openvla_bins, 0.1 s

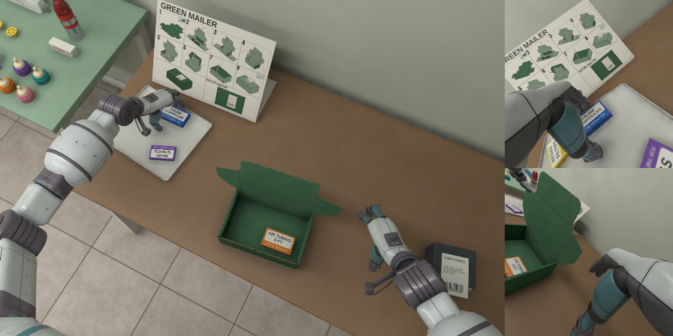R 315 195 1095, -2 26 96, -9 -96 26, 119, tips 22 -14 152, 30 129 154, 6 130 155. L -292 -180 1415, 7 31 95, -60 77 -21, 87, tips 21 -7 154, 30 -119 155, 6 -110 155. Base. Camera 1260, 0 -40 -92

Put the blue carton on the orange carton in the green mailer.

128 128 128 128 128 128 255 128 128 128 128 128 128 128 128 128 127 129 127 128 128 128 186 128 128 128 128 128 128 128 128 128 128 128 128
